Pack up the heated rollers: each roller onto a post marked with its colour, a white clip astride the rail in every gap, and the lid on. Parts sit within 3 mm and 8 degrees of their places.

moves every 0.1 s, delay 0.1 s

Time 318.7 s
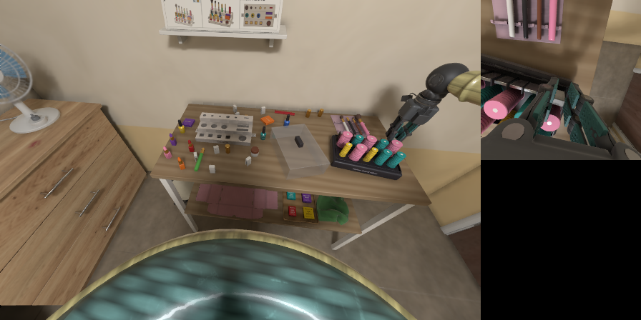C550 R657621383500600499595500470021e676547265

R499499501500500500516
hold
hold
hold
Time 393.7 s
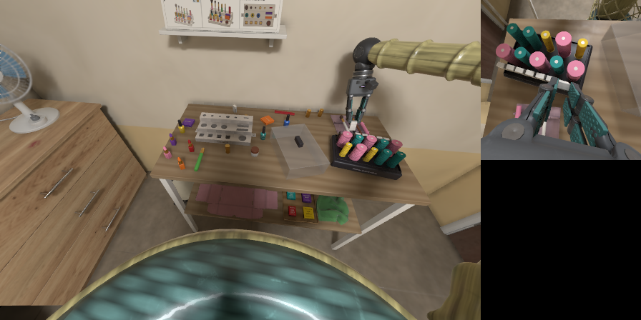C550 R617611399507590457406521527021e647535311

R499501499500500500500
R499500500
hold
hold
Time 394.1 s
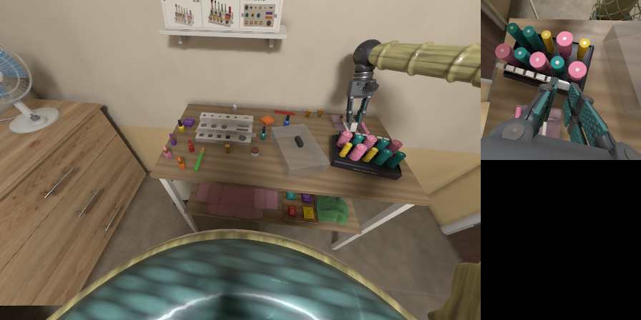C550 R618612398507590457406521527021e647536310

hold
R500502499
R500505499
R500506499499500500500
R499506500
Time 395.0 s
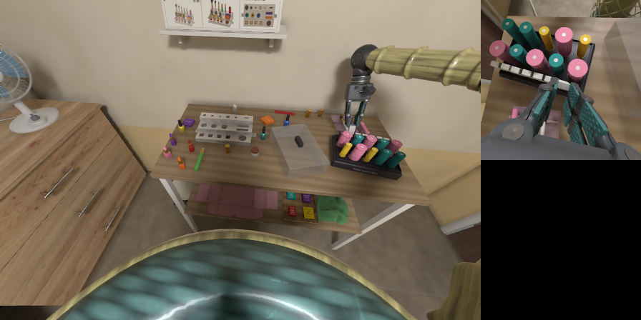C550 R617616398507590456406521527021e647537311

R501502497502500503500
R501500496504500504500
R501500495509500506500
R502502494514500507500
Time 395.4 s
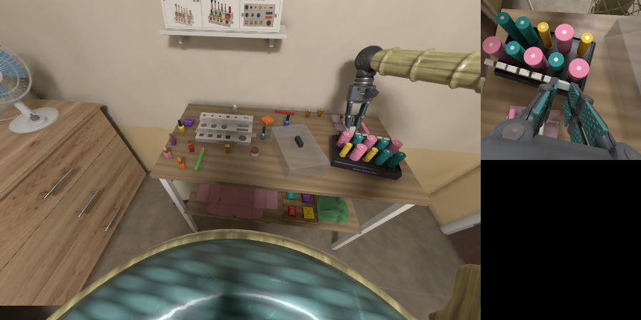C550 R618617397503592461405514528021e650538308

R503506494514500507500e526509469
R502509495511500506500e521511475
R500507498506500503500e512507486
R499502499
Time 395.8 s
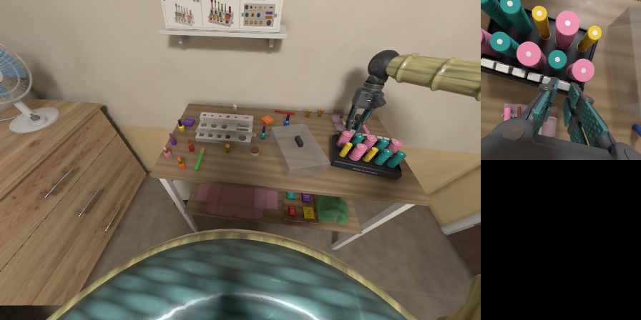C550 R619620395494598479404501529021e660541296

hold
hold
hold
hold
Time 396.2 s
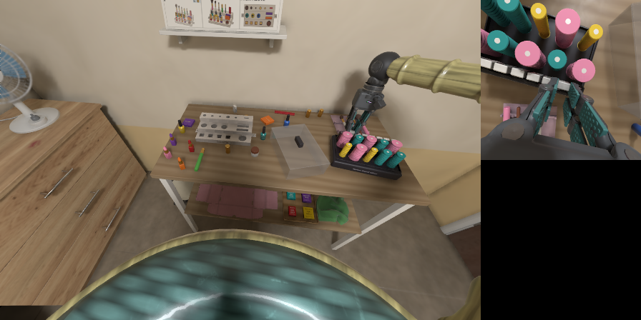C550 R619620395494598480404500529021e661542295

hold
R499499500500500500510
R499499500500500500508
hold
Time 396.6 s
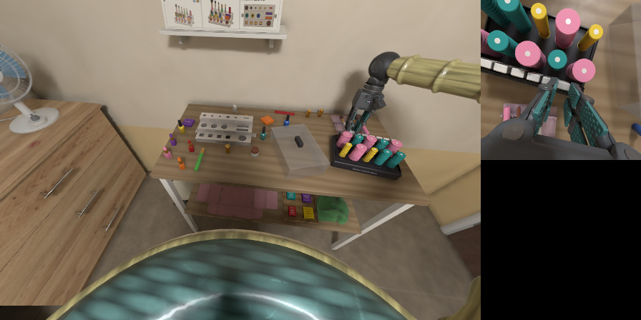C550 R619620395494598480404500529028e661541295

hold
R500498500
R499489503
R494481506500501500500
R478482513501503499500
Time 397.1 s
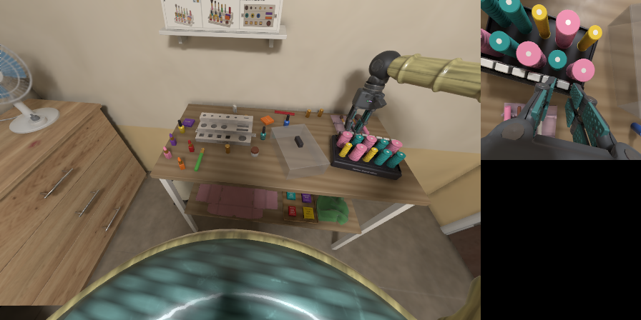C550 R619618395494598480404500529029e661541295

R461488519502504499500e482492521
R451494522503505499500e479494525
R450498522504506499500e477494526
R450498521504507499500e476493525
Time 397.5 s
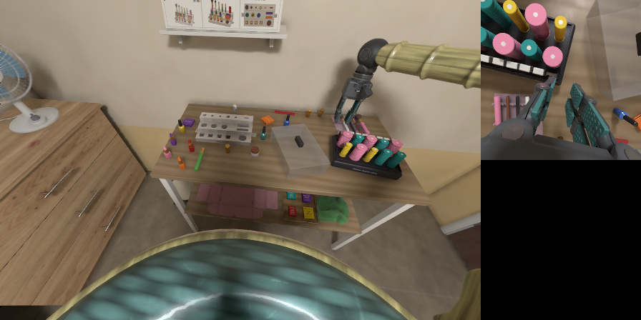C550 R605613403494598482406501535029e654537303

R450499521504508499500e476494524
R450499521505508499500e475494524
R450500521505508500500e474494523
R450500521506509500500e473494522
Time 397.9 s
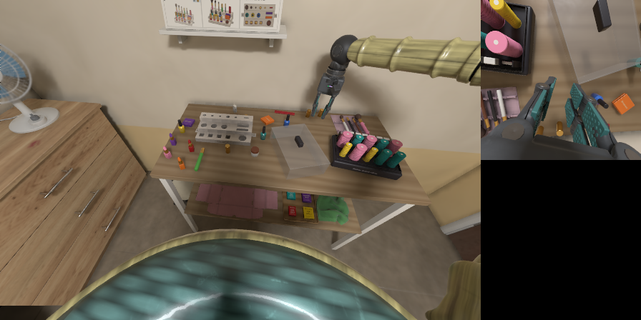C550 R583612412495599489411500545029e643534314

R450499521506510500500e472494522
R452499520506509500500e472494520
R455499518507508500500e474494517
R460500516511508500500e481492510
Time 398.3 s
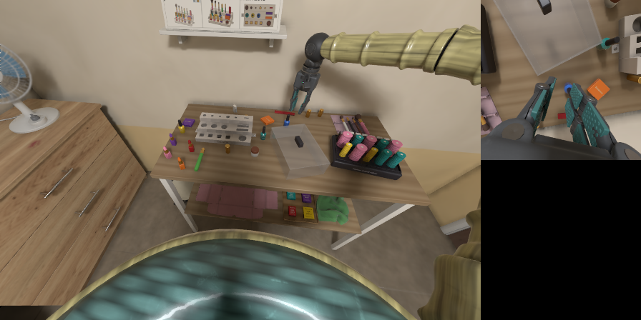C550 R562612421494600497418497557029e630531324

R463499514515508500500e485488505
R460499515514508500500e480489508
R455499518512508500500e473491513
R452501519510508501500e468493516
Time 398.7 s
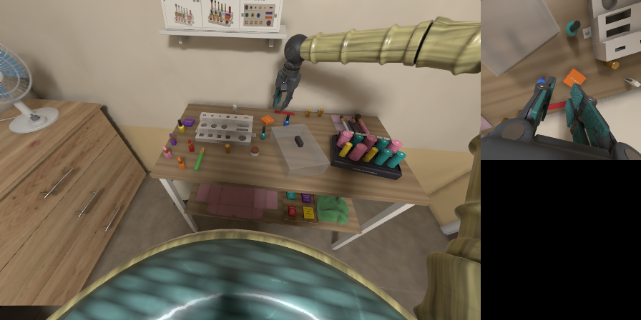C550 R544612429496599515425487565029e620527329

R452500519510508502500e465494516
R452500520508508502500e463497516
R451500521506508503500e460499517
R450502521507507503500e459500517
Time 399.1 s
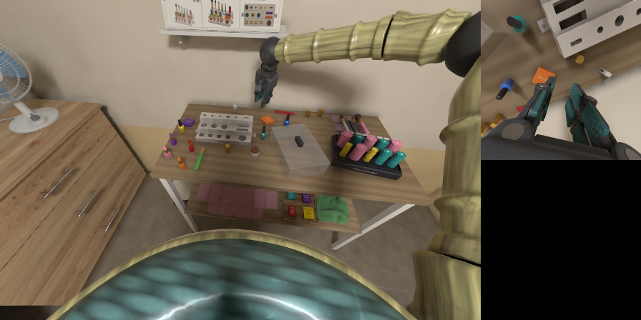C550 R523612437497596529434477571029e605525337

R452504521508506502500e458501515
R454508521507505502500e457507516
R456513522503505502500e458516517
R466519520499504502500e464523517
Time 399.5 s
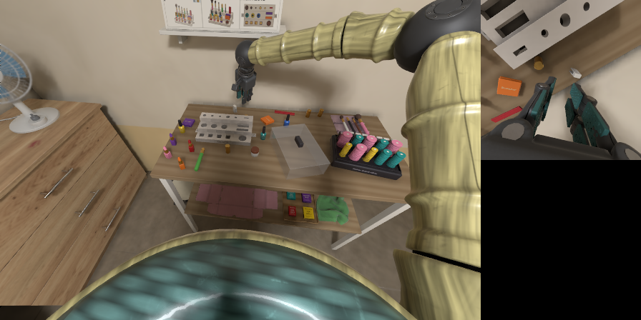C550 R502615446497593537442468575029e586526344

R477523516495502502500e472528515
R488522512490501502500e478531513
R495519510488501502500e482532512
R498512506492500501500
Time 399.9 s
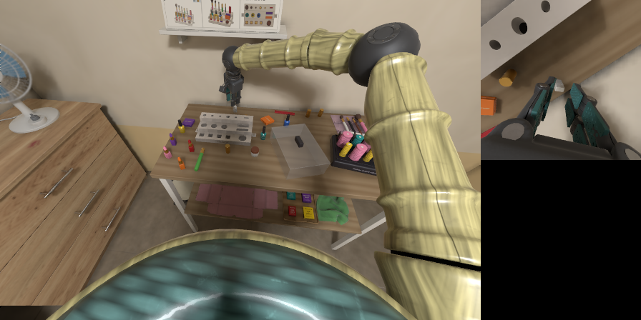C550 R491624453496596529446473580029e572538351

R500506502496500501500
R500501500
hold
hold
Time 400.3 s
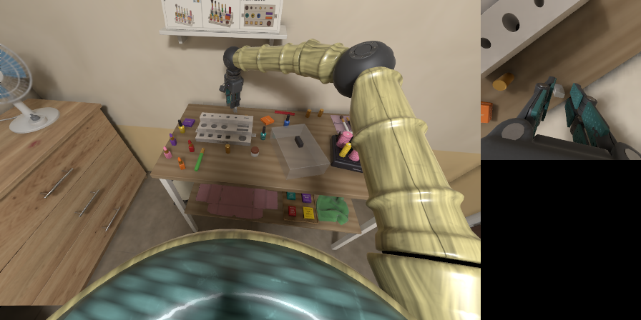C550 R490627455494598521447479582029e569545353

hold
hold
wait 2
R500500499
hold
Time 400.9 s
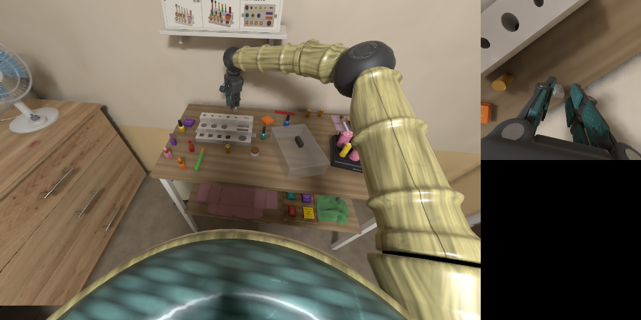C550 R490628455494598521446479582029e569545353

hold
hold
R499507502500500500508
R499515503
R498518503
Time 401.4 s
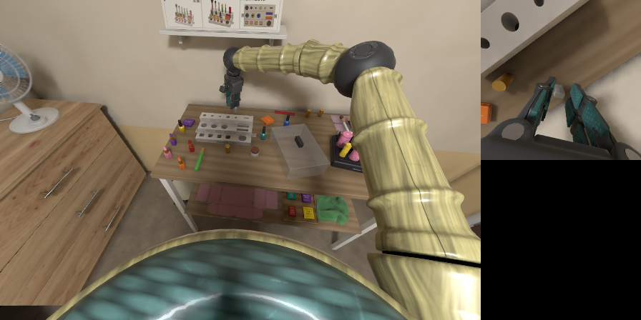C550 R490629455494598521447479582030e569545354

R499514503
R500507502
hold
hold
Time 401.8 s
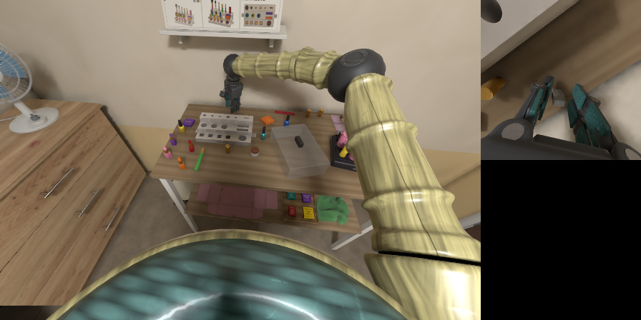C550 R490635456494598521447479582037e567549354

hold
R500500500500499500475
hold
hold
hold
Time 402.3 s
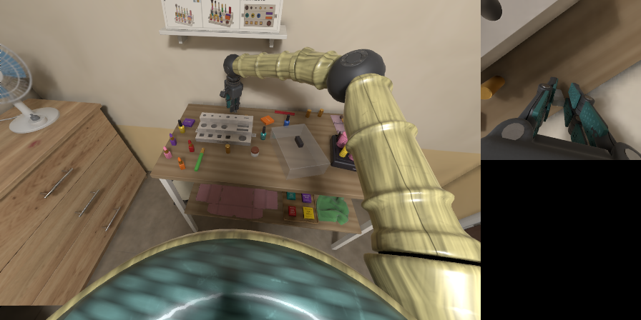C550 R490635456494598521446479581022e567549354

hold
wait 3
R500494498502500499500
R500485494505500499500e510484495
R501472490508502499500e516471490
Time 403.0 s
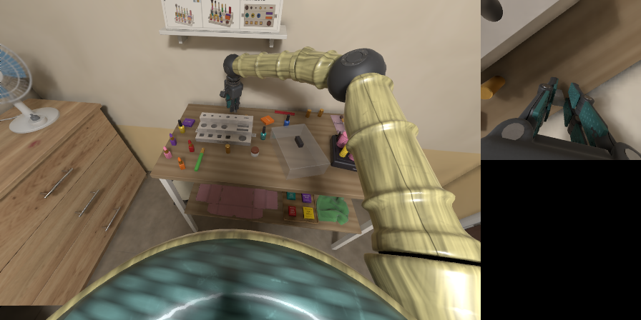C550 R490634456495597522446479581022e568547354

R503463486511506500500e517458486
R508459484511510501500e517452482
R516461482507514502500e518457481
R524466482502517504500e520466483
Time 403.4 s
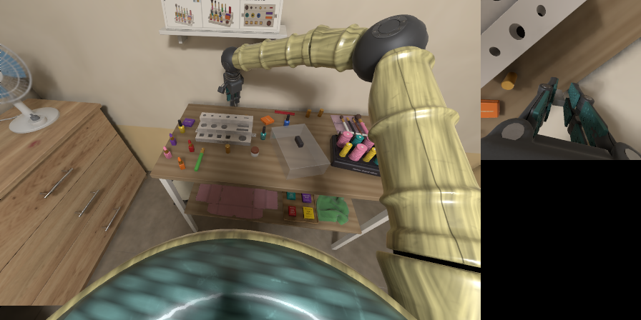C550 R492620451498593537453466581022e575531348

R533472483497520505500e524474484
R538481483494522505500e525482486
R542488484494524505500e525486487
R543494484494526505500e523488487
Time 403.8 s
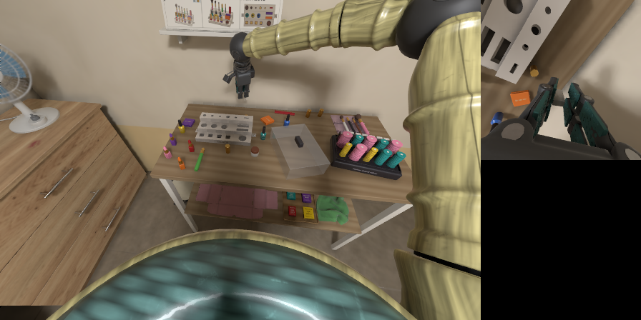C550 R505607443503593536480465591022e585518341

R544497484494527505500e522490487
R545499485495528504500e521491488
R544499485496529504500e519491488
R545500485496530503500e518490487
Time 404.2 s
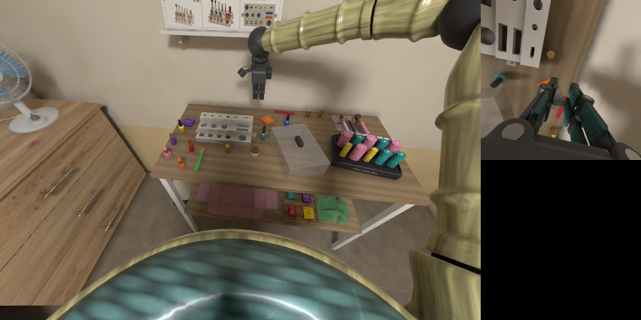C550 R524605436508596528520471593022e595513334

R545500484498530502500e517488485
R545500484499531502500e517488485
R545500483498531501500e516490486
R545500484496530501500e514493488
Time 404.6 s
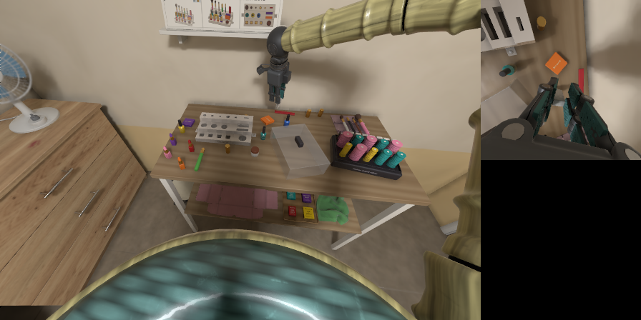C550 R543605429515597520561475575022e604508328

R544501486495529500500e512496491
R542501487492527499500e508501496
R541502489487525498500e503507503
R539503491484524498500e499512508
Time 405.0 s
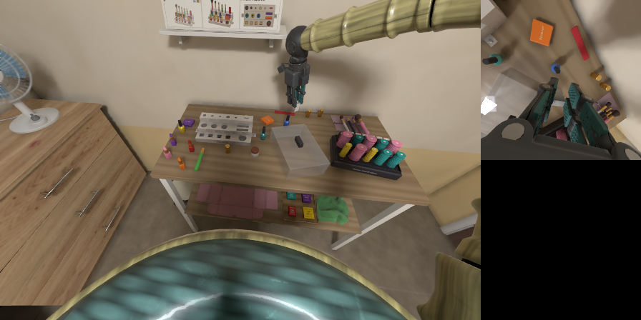C550 R562605422520598506587479544022e610506323

R538504492484522496500e496513511
R540503489487521494500e499510508
R542501485492522493500e505503499
R545502481496522492500e510497492
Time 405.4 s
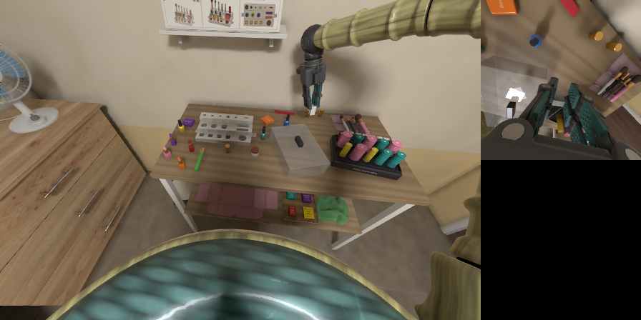C550 R580606417523595478597481516022e610510326

R546502480499519491500e513494488
R544502480500517491500e514494487
R541503480500515492500e514495487
R535507481500510494500e514497489
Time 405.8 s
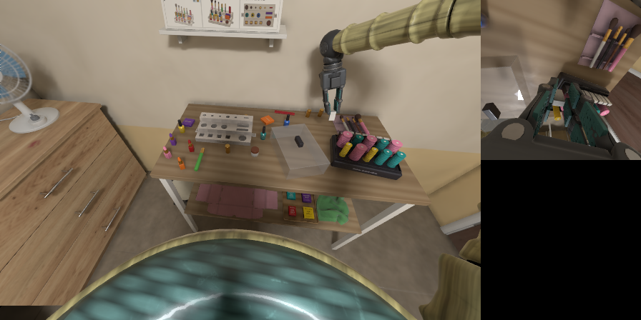C550 R599607409526591468594469488022e616508321

R526509486500505497500
R516509491
R506506496
R501503498
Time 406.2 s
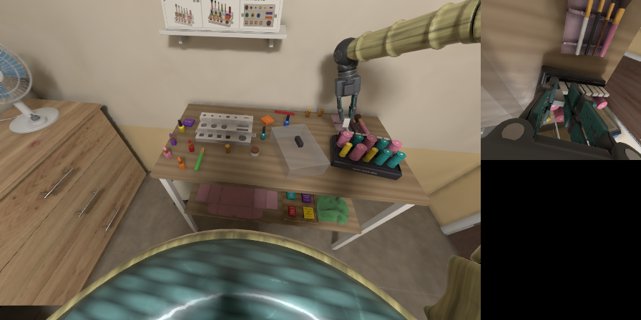C550 R611611403527590466591464478022e621507317

hold
hold
hold
hold
hold
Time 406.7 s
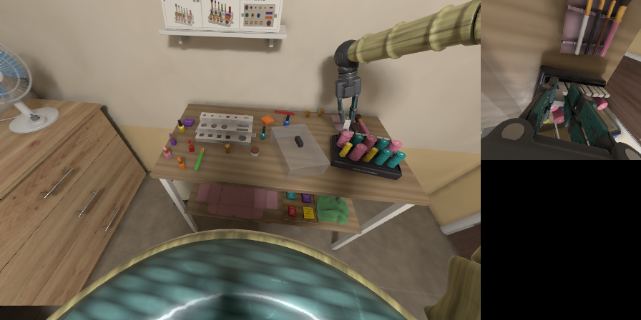C550 R612612402528590465591464479022e621507317

hold
R499502496
R498506493499500499500
R498507494
R498506497
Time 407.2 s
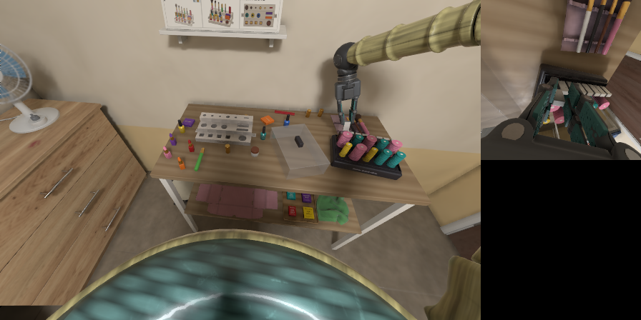C550 R611614400528589465590463479022e621507317

R498505499
R498505500
R499504500500500501500
R500503499501500502500
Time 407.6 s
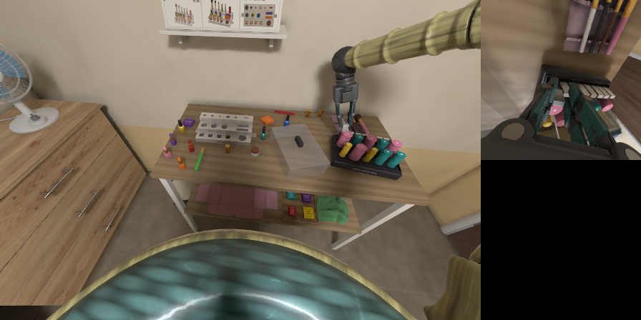C550 R611616400528589465591463479022e621508317

R501501497502500503500
R501500496504500504500
R502501495509500506500e524498479
R503503494514500507500e532498470
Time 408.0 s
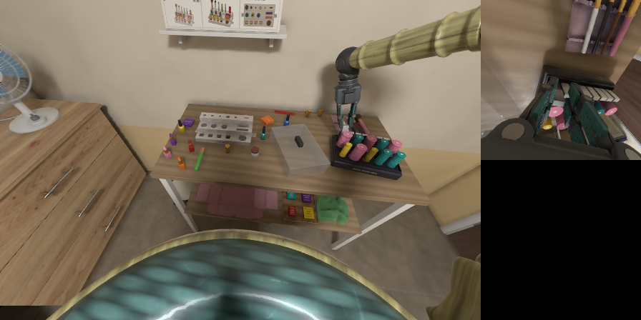C550 R611617399523592469592469477022e625508315

R503507494514500507500
R502510496511500505500
R501508498506500502500
hold
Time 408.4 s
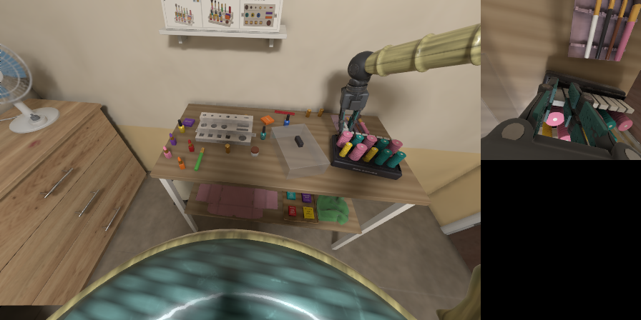C550 R612620397515598486594482473022e636507304

R500499499501500500500
hold
hold
R500500500499500500510
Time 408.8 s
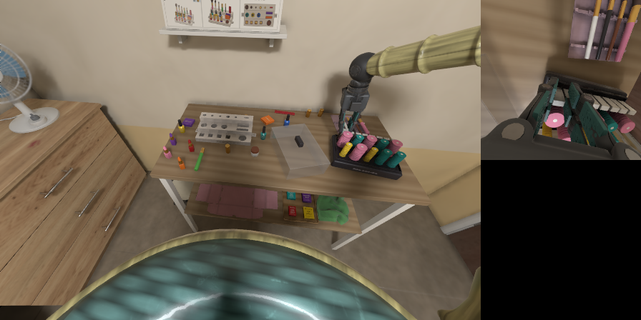C550 R612620397515598488594482472022e637507302

R500500500500500500507
hold
hold
R499498500
